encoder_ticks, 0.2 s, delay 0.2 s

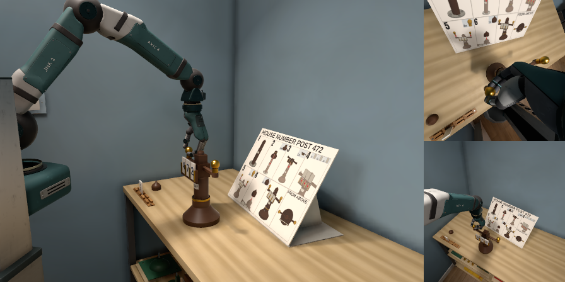R joints 48 28 97 55 73, 428 -354 1040, 31 51 -80, -41 -69 -60, 18, tips 15 30 124, 24 64 125, 6 62 125. Torso joints 679. Base. Camera -612 -610 1278, 97 16 -19, 17 -99 0
2594,2364,3149,2677,2880,18,15,30,124,24,64,125,6,62,125,679,0,0,2048

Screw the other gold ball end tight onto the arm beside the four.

2585,2336,3196,2663,3184,3,18,43,121,23,57,124,6,57,123,679,0,0,2048
